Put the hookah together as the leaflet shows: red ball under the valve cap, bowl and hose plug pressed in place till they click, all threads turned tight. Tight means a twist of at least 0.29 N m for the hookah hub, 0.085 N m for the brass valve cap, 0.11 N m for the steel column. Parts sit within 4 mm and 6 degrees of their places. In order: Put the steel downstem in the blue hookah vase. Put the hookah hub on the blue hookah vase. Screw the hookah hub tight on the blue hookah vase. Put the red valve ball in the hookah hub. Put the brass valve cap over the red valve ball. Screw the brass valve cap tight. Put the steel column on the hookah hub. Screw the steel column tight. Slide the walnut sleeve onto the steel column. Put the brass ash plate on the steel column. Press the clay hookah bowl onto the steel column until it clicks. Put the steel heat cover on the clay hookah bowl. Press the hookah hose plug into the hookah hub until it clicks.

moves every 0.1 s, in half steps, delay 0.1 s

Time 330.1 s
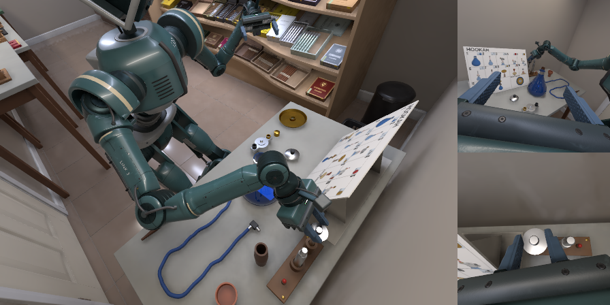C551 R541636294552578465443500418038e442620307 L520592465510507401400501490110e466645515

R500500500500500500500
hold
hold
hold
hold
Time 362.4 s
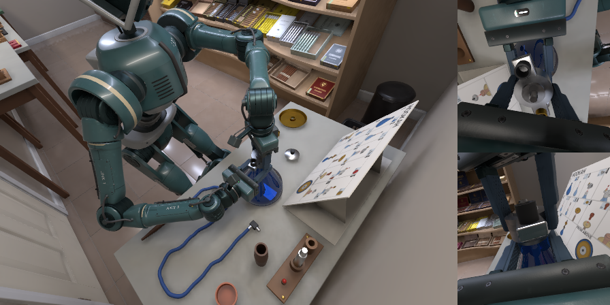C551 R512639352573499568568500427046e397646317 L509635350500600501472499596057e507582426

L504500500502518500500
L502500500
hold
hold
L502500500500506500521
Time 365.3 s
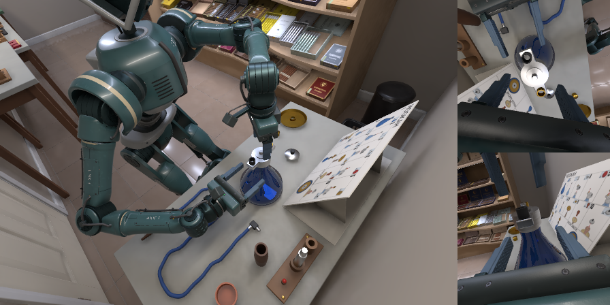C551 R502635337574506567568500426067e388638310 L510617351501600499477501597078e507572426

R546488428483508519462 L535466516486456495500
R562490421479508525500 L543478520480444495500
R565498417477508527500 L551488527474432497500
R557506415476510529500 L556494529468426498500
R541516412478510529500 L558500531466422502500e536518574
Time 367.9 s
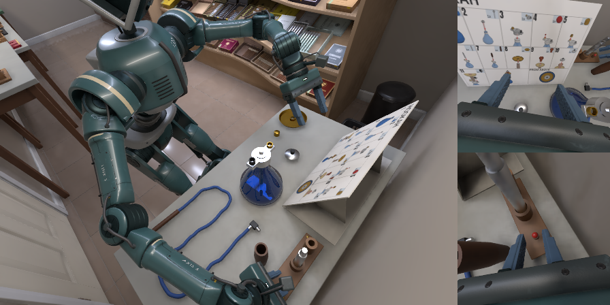C551 R519668275553579531550500413029e427618298 L550617372534577446414501448078e522588475

R510514505
R504506502
hold
hold
hold
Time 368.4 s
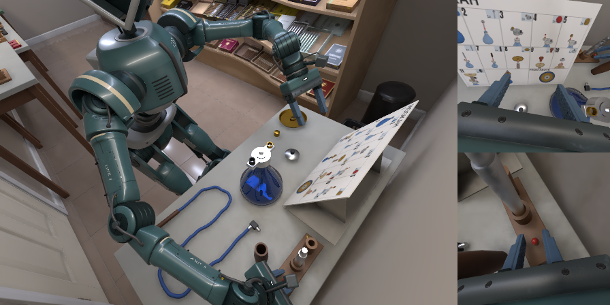C551 R520670275553579531550500413029e429618299 L550617372534577446414501448078e522588475

R500500500500500500471
hold
hold
hold
hold
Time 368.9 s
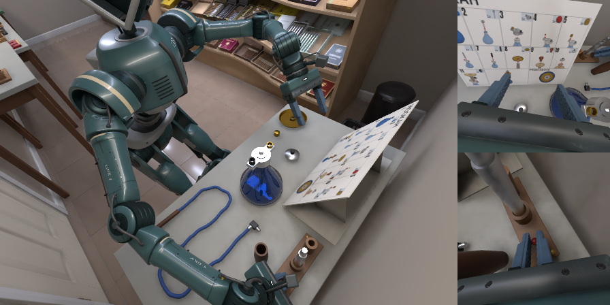C551 R520670275553579531550500413010e429618299 L550617372534577446414501448078e522588475

hold
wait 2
R500488500
R500472502
R499450510500502502500
R497436522500504502500
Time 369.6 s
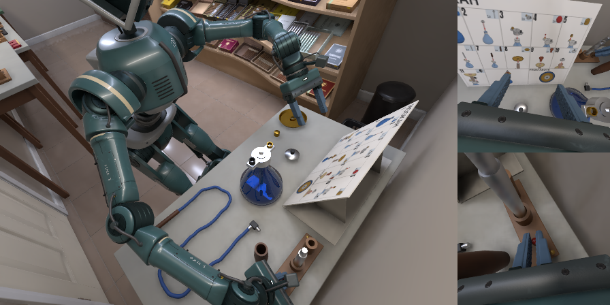C551 R520666276553579531549500413009e426616297 L550617372534577446414501448078e522588475

R496428542500506500500
R495426562500506498500
R494424574502508500500
R494424578502508500500
R494426578500508500500
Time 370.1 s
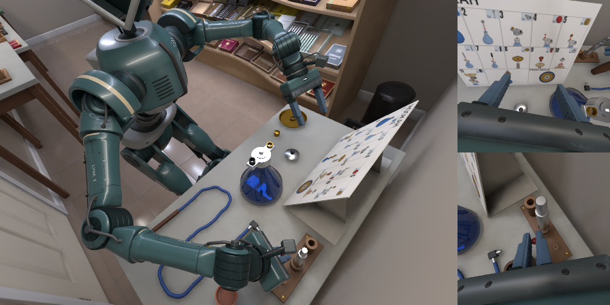C551 R519646290555579527543500410009e416611293 L550617372534577446414501448078e522588475

R496426580500510500500
R496430582502510500500
R496438582502510500500
R497446584502510500500
R499454588500510500500
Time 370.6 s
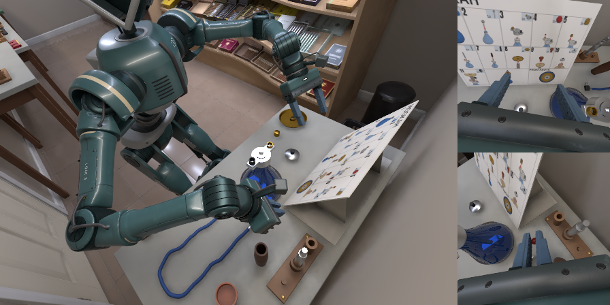C551 R517628312557579521535500406009e416607291 L550617372534577446414501448078e522588475

R499462592500510500500
R499468594502510500500
R501472590502510500500
R501478584500510500500
R500484564500508500500
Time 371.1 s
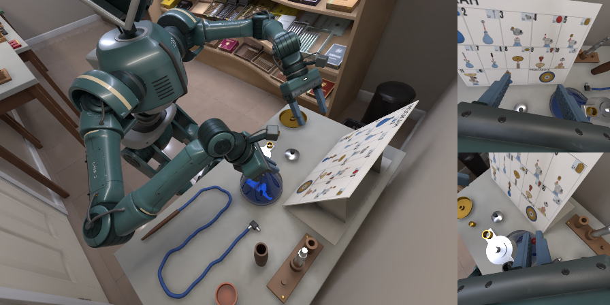C551 R517618337559579515526500403009e428608294 L550617372534577446414501448078e522588475

R500490542
R499496518502502500500
R500500504
hold
hold
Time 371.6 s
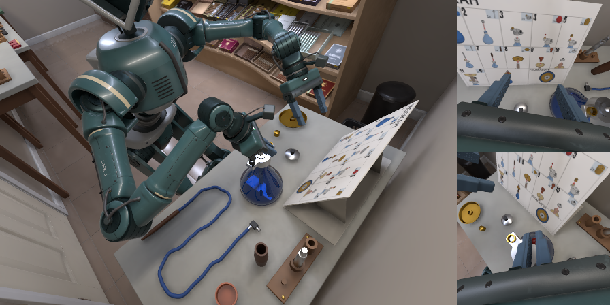C551 R517617344559579514522500403009e432608296 L550617372534577446414501448078e522588475

R501502516
R504504532498500500500
R507508552
R507510562
R505512550
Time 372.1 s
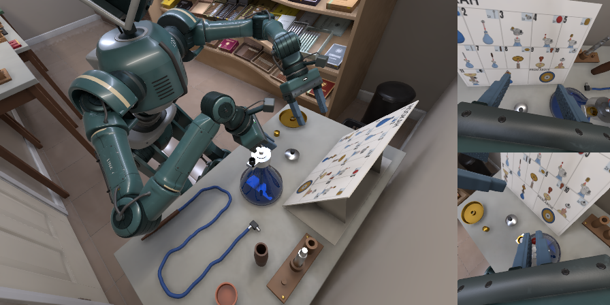C551 R518618354559579513522500402009e439610300 L550617372534577446414501448078e522588475

R502512530
R501516512
R500518504
R500516500
R500510500
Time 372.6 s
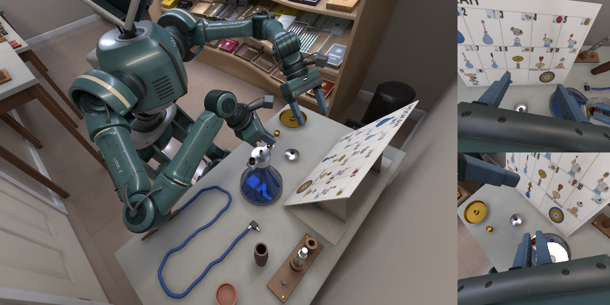C551 R518622358559579513522500402009e440612302 L550617372534577446414501448078e522588475

hold
hold
hold
R500500500500500500515
hold
hold
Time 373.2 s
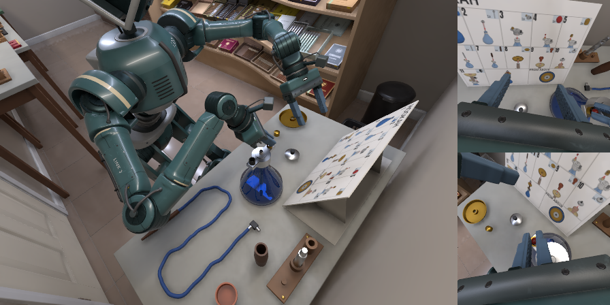C551 R519623358559579513522500402019e440612302 L550617372534577446414501448078e522588475

hold
hold
hold
hold
hold
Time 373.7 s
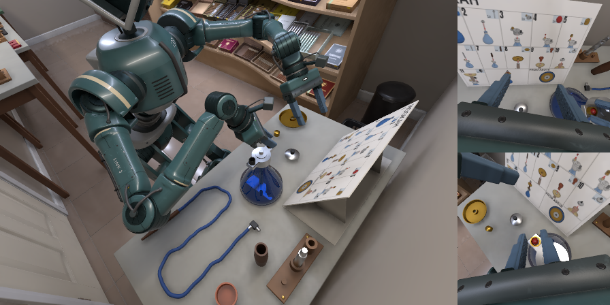C551 R519623358559579513522500402024e440612302 L550617372534577446414501448078e522588475

hold
hold
hold
hold
L498502506502500502469
R496492498 L488512529514496505500
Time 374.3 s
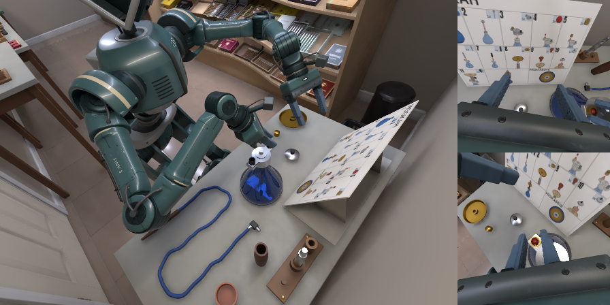C551 R519623358559579513522500402024e440612302 L550618372534577446414501448078e522588475

R490480497 L479524557524492507500
R480460495 L472534575529490512500
R474446495 L470540580533490516500
R470442492500498496500 L470548578531492518500
R471452488502496492540 L472554573527494518500
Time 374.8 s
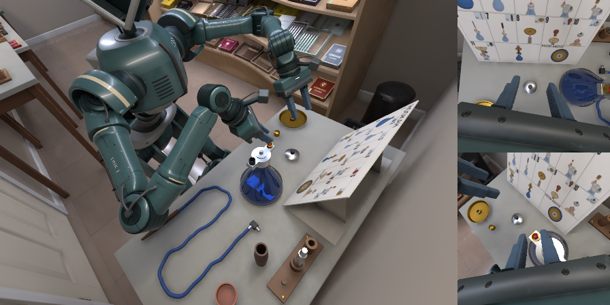C551 R514614357560579513522500403024e439607299 L543625389528591469418506443047e522586481

R471476482505494480540 L476562565525494517500
R475502479510490468540 L479566557521494517500
R477526475514486461540 L481566547517496515500
R481542475514484457500 L484562541513496513500
R481550477514484455500 L486560537511496513500
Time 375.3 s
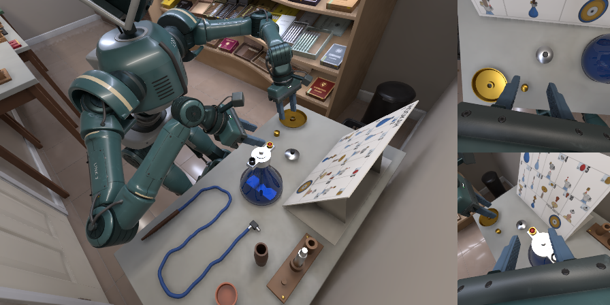C551 R507613352576560525531500405059e410611292 L537642405515598488420505440047e521592487

R481554481516484457500 L488558535509496513500e495516514
R479556483518484457500 L488556533509498511500
R479552485518486461500 L488548529507498510500
R481546487516488469500 L491540526508498508500
R483542487514490473500 L493534522506498508500
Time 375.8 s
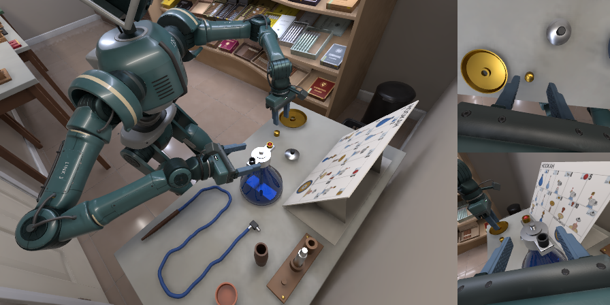C551 R502627347587523543544500410076e386604292 L534657414505600497421502438047e519596490

R485540485514492473500 L493532520506498508500
R485534489513492477500 L493526516504498506500
R486526493511494483500 L495520512504498504500
R492514498507496490500 L498512508
R498506500
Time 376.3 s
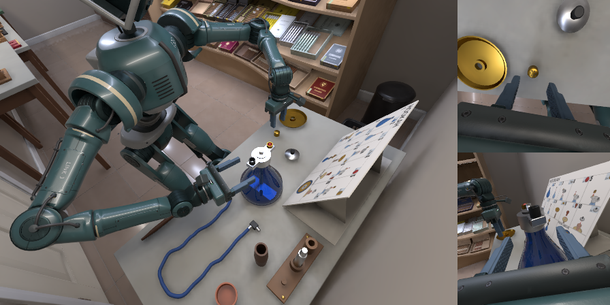C551 R498636343587501550550499413076e386606292 L532664418499600501422500437047e519599491

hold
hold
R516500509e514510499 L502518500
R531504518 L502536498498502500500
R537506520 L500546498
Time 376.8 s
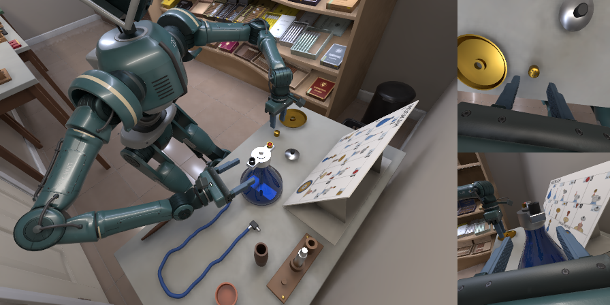C551 R500636345586500550550500414076e389609292 L532667418499600501422500437047e518601491

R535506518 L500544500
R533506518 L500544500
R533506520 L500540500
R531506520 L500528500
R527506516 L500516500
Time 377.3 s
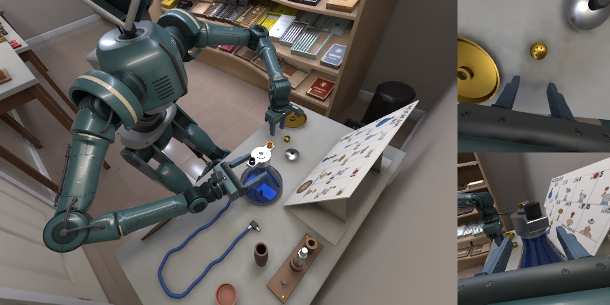C551 R510638350587500550550500413076e397617294 L532678418499600500422499438047e517606490

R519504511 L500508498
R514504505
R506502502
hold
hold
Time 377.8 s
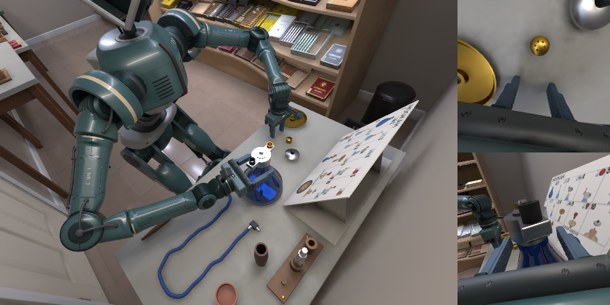C551 R514639352587500550550500413076e400620295 L532679418499600500422499438047e517606489

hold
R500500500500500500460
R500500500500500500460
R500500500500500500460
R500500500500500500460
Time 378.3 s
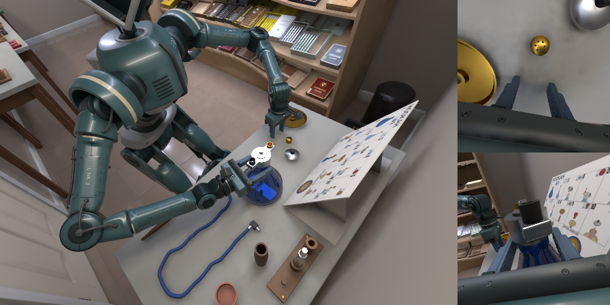C551 R514639352587500550550500413052e400620295 L532679418499600500422499438047e517606490

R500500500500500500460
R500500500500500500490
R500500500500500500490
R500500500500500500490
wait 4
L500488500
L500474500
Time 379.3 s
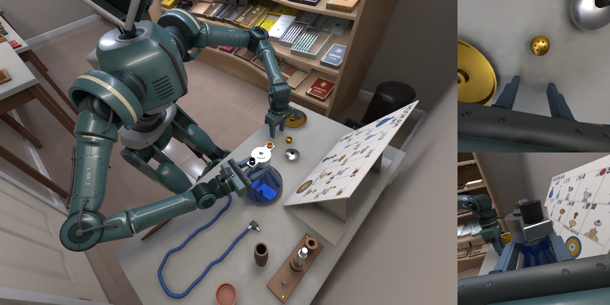C551 R513639352587500550550500413048e400620295 L532679418499600500422499438047e517606490

L500452500
L502438496500498500500
L519442481500490500500
L538456464502480500500
L549474451502474500500e513486441
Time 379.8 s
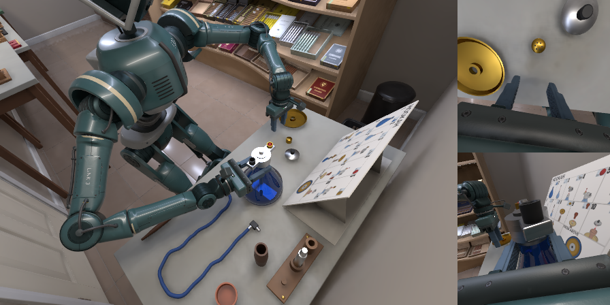C551 R513639352587500550550500413048e400620295 L535666415499600500425500434047e519600487

L549490447500474500500e512490433
L532500466500484500500
hold
hold
hold
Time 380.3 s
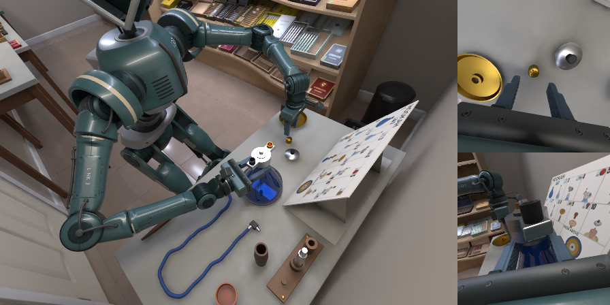C551 R513639352587500550550500413048e400619295 L543664407499600501436500423047e521599478

L502520500
L502538498
L500546498
L500544500
L500544502
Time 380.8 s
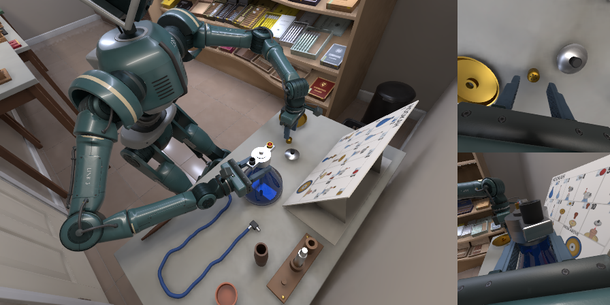C551 R513639352587500550550500413048e400619295 L543671406499600501436500424047e520603476

L502540500
L500530500
L500518500
hold
hold
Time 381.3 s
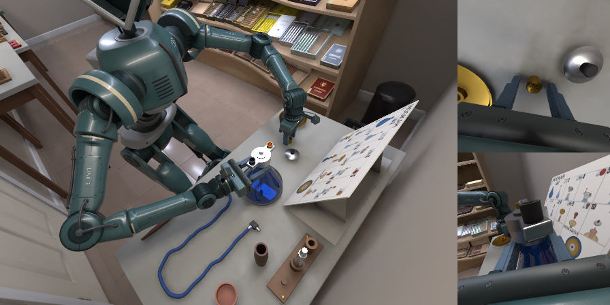C551 R513639352587500550550500413048e400619295 L543680407499600501436500424047e519606475

L500500500
hold
L500500500500498500460
L500500500500500500460
L500500500500500500460
L500500500500500500462
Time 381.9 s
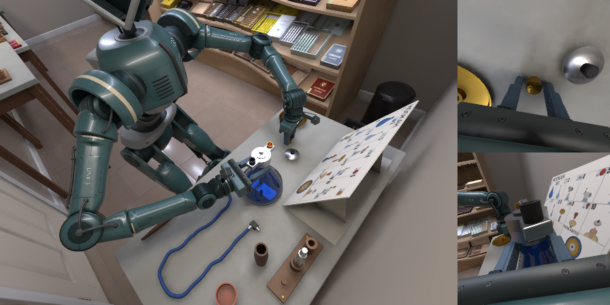C551 R513639352587500550550500413048e400619295 L543680406499600501436500423029e519606475

hold
hold
hold
hold
L500488500
L500472500500498500500
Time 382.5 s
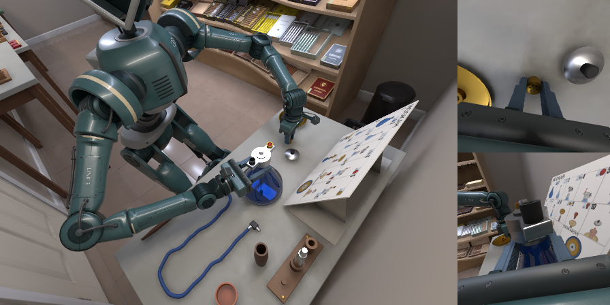C551 R513639352587500550550500413048e400620295 L543679407499600501436500423024e519606475

L496450494500492500500
L491432485500484500500
L480422471500464500500
L468418456500446500500
L461416446500434500500
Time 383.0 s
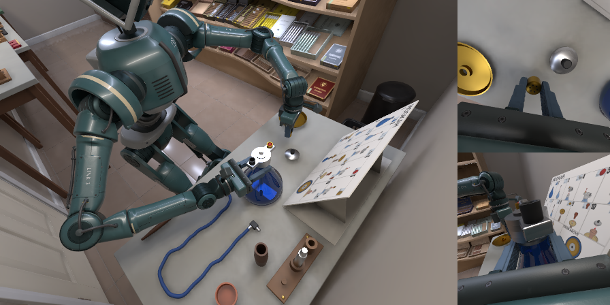C551 R513639352587500550550500413048e400620295 L539661401500600501458501409024e521599473

L457416442500426500500
L457418440500424500500
L457420436500422500500
L460426434500420502500
L460430432500416502500
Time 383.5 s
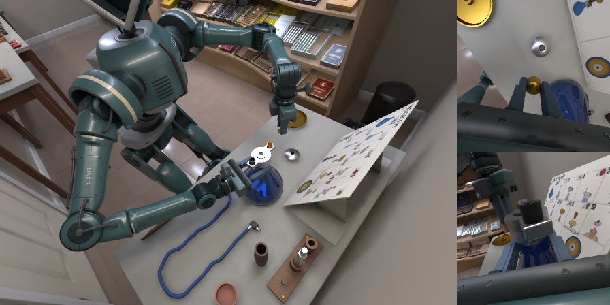C551 R513639352587500550550500413048e400620295 L528639384500600501527501404024e521591458

L460436426500414500500
L460444422500412500500
L464452422498410500500
L468460426498414498500
L475470443500434498500
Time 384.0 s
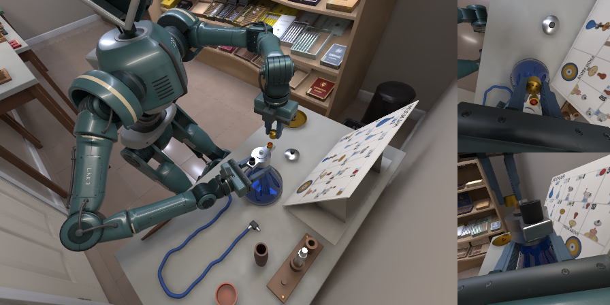C551 R513639352587500550550500413048e400620295 L518624363500600501588500453024e514582437

L484482463500458500500
L495490482498480500500
hold
hold
L500502502
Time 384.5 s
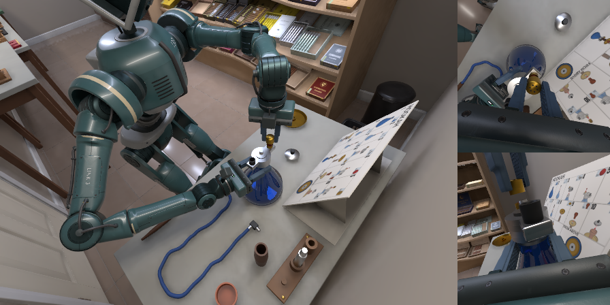C551 R513639352587500550550500413048e400620295 L516622358500600501596500471024e511580432

hold
hold
L500502500
L500506500500500502500
L500510500
L500512502
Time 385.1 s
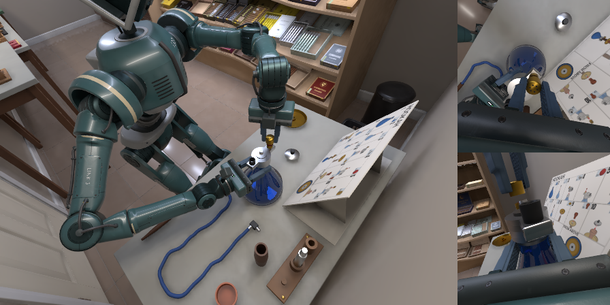C551 R513639352587500550550500413048e400620295 L516623358500600501596501471024e512581432

L500514502
L500516500
L500516500
L500514500
hold
